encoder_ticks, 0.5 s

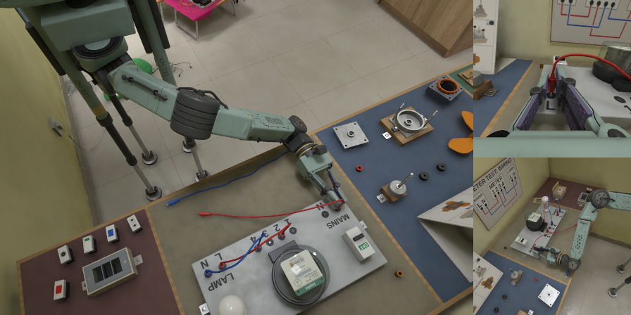R joints -26 107 -134 91 -152 91 128, 748 483 69, 99 12 -8, 12 -99 7, 13. Torso joints 619. Base. Camera 958 147 836, -49 13 -86, 33 94 -4
1753,3264,527,3088,323,3084,3508,13,619,0,0,2048

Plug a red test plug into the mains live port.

1751,3257,524,3083,319,3084,3510,0,619,0,0,2048
